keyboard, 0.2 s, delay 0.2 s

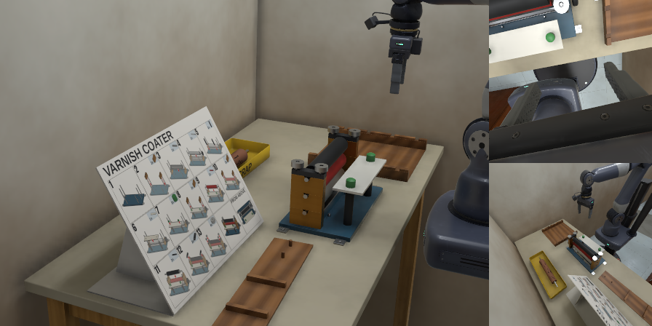R 376 411 1583, -2 100 1, 32 0 95, 90. Base. Camera 705, 1 37 93, 100 -2 0

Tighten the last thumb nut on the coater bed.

-
